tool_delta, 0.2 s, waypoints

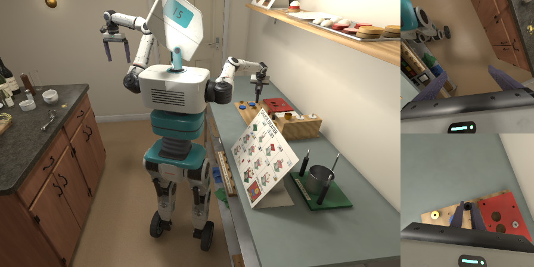R 441 740 1645, 12 88 45, 96 0 -26, 19. L -532 451 1519, 0 100 0, -96 0 27, 128. Base. Camera 835, 0 56 83, 100 1 0

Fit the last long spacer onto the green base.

R506500488500500500481 L500500500
